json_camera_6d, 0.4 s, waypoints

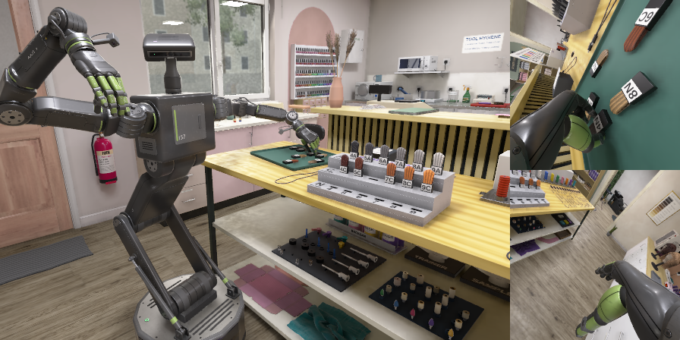R -346 -143 762, 2 96 28, 81 15 -57, 96, tips 15 -12 123, 21 106 124, 4 106 125, -13 107 122, -28 104 102. L 313 -94 1729, 39 81 43, -47 -23 85, 15, tips 15 -25 124, 15 -68 125, 6 -43 73, -10 -40 65, -21 -39 59. Base. Camera 421, -2 -96 -28
{"right": {"position": [-0.346, -0.143, 0.762], "rotation": [0.586, -0.240, 0.774, 0.810, 0.147, -0.567], "gripper": 0.096, "thumb": [0.015, -0.012, 0.123], "index": [0.021, 0.106, 0.124], "middle": [0.004, 0.106, 0.125], "ring": [-0.013, 0.107, 0.122], "little": [-0.028, 0.104, 0.102]}, "left": {"position": [0.313, -0.094, 1.729], "rotation": [-0.792, 0.535, -0.295, -0.472, -0.229, 0.851], "gripper": 0.015, "thumb": [0.015, -0.025, 0.124], "index": [0.015, -0.068, 0.125], "middle": [0.006, -0.043, 0.073], "ring": [-0.010, -0.040, 0.065], "little": [-0.021, -0.039, 0.059]}, "base": [0.000, 0.000, 0.000]}

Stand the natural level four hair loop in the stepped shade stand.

{"right": {"position": [-0.345, -0.144, 0.762], "rotation": [0.586, -0.241, 0.774, 0.810, 0.149, -0.567], "gripper": 0.096, "thumb": [0.015, -0.012, 0.123], "index": [0.021, 0.106, 0.124], "middle": [0.004, 0.106, 0.125], "ring": [-0.013, 0.107, 0.122], "little": [-0.028, 0.104, 0.102]}, "left": {"position": [0.311, -0.103, 1.727], "rotation": [-0.784, 0.540, -0.305, -0.483, -0.224, 0.846], "gripper": 0.000, "thumb": [0.015, -0.031, 0.123], "index": [0.016, -0.063, 0.124], "middle": [0.006, -0.043, 0.069], "ring": [-0.010, -0.040, 0.061], "little": [-0.020, -0.039, 0.055]}, "base": [0.000, 0.000, 0.000]}
